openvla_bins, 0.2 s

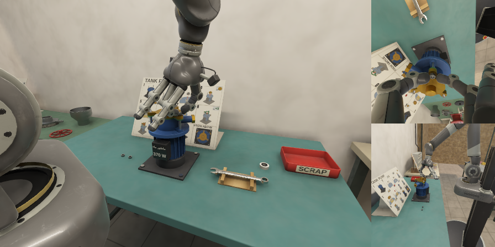R -19 -32 550, -16 84 53, -71 27 -65, 13, tips 0 -19 158, 30 120 161, 0 17 160, -30 124 157. Camera 371, -2 -93 -36

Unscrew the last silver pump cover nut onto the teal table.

128 128 128 125 141 135 22 128 128 128 128 132 126 128 128 128 128 128 128
